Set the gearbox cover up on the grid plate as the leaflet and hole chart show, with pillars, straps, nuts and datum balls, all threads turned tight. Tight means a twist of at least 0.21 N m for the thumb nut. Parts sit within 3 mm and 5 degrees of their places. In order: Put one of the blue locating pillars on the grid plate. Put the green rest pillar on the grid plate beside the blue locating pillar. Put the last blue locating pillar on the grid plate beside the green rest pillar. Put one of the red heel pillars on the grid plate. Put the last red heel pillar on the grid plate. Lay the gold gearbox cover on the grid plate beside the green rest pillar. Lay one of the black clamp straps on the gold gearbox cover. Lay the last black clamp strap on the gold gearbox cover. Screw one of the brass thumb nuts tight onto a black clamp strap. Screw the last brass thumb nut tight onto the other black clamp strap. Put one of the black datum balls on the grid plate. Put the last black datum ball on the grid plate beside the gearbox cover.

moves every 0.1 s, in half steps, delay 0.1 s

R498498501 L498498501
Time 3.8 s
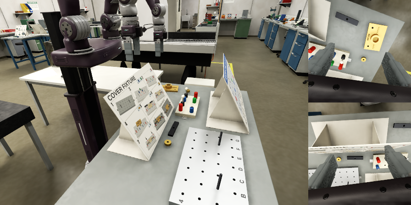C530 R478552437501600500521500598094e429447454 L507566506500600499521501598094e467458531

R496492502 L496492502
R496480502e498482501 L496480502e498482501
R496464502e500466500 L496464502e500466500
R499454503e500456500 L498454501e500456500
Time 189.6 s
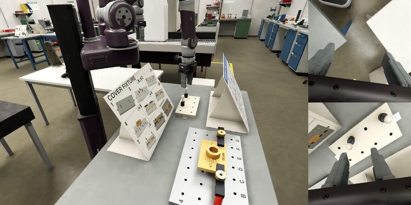C530 R544601467500600499569500572044e525477455 L475554567500600500465500594094e452438538

R520524595502478500500
R513532568502482500500
R506536539504486500500
R502526516504492498500
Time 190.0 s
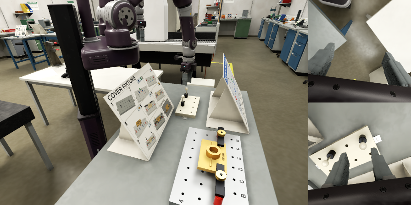C530 R547607484500600499558501581044e524484466 L475554567500600500465500594094e453438538

hold
hold
hold
hold
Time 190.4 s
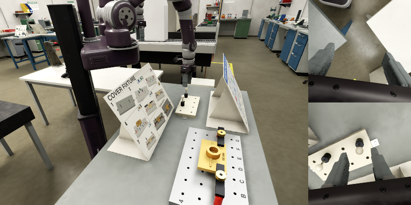C530 R547609485500600500556500583044e525488468 L475554567500600500465500594094e452438538

hold
R500500498
R500500496
hold
hold
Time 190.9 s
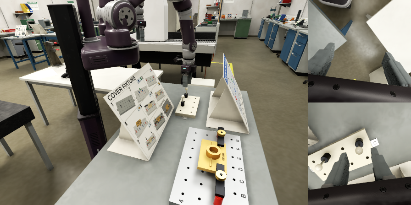C530 R547609485500600500556500583044e525488468 L475554567500600500465500594094e453438538

hold
R498524498500500500497
R498550500
R498568500
R498574500
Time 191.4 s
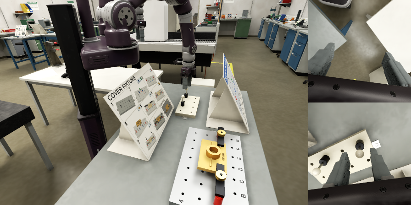C530 R547615485500600500556500583041e526493468 L475554567500600500465500594094e452438538

R498562498
R498542498
R498520498
hold
